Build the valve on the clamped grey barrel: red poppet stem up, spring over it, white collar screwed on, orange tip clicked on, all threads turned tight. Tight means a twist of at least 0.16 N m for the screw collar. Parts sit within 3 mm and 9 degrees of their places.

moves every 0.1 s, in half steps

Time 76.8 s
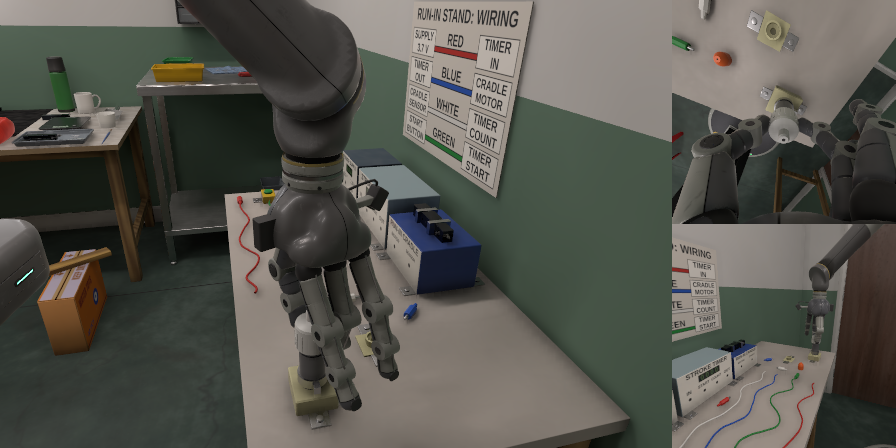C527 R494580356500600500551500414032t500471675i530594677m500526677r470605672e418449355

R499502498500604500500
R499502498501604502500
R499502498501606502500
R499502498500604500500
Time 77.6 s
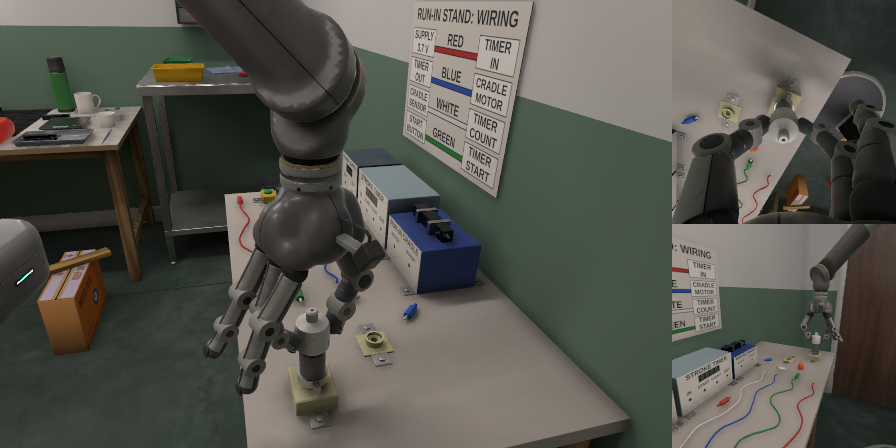C527 R494580356500600500412501453032t500471676i530594677m500526677r470605672e417450364

R498502501500604500500
R498502501500602500500t500516495m500475491r500502499
R498502501500588500500t500507498m500489497r500501499e501508534
R500502500500572500500t500499500m500501500r500500499e502514549
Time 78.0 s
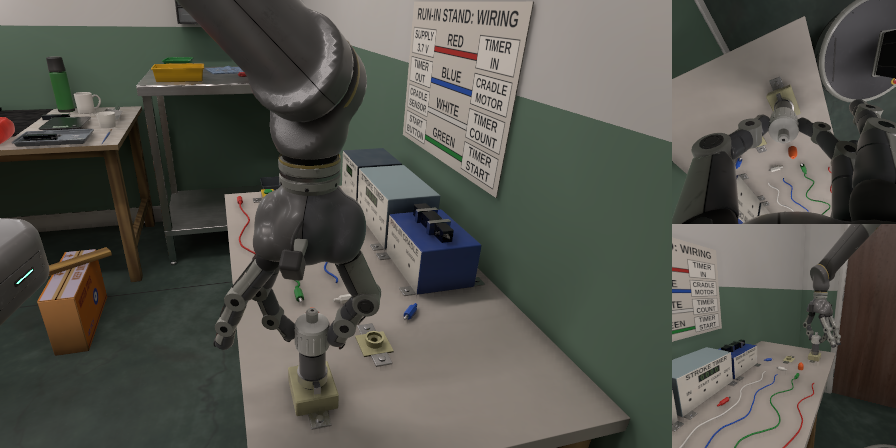C527 R494580356500600500403500524033t500470676i530594677m500527678r470606672e417451370

R501502502500542500500t500498500m500502500r500499500
R501502502500514500500t500497500m500503500
Rt500496500m500503500r500501500
Rt500494500i500513493m500505500r500508495
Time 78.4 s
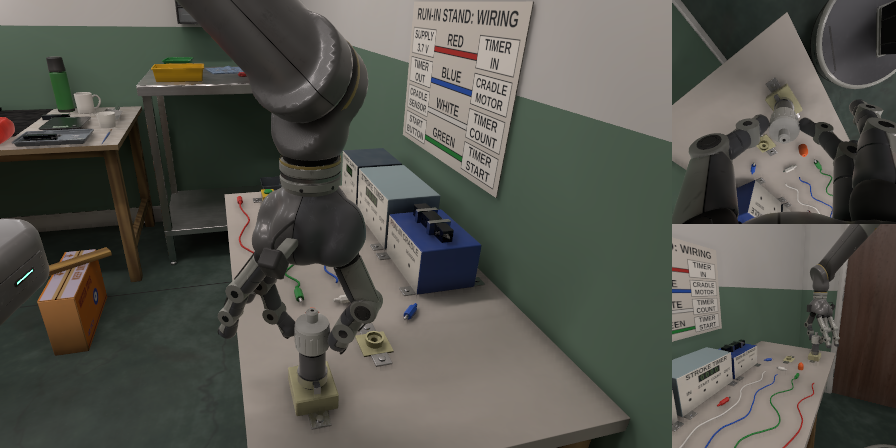C527 R494581356500600500407500536041t500466676i530595677m500531678r470606671e417452374

Rt500496500i500519490r500513491
R499500498500492500500i500523485r500512491e499502508
R499500498500468500500r500510492e499504511
R500500500500440500500i500510492r500507494
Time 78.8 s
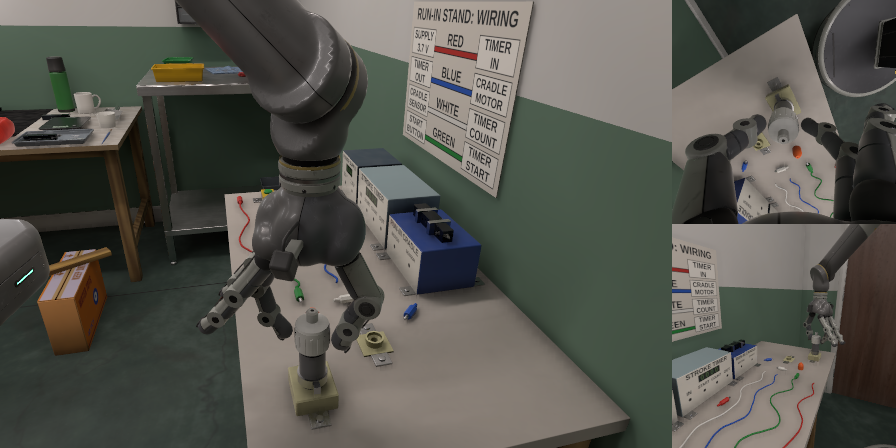C527 R494581356500600500402500519047t500463676i530615665m500534678r470620661e417453376

R500500500500414500500i500511491r500506495
R502498499500396500500i500509492
R500498500500390500500
R500500500500392500500
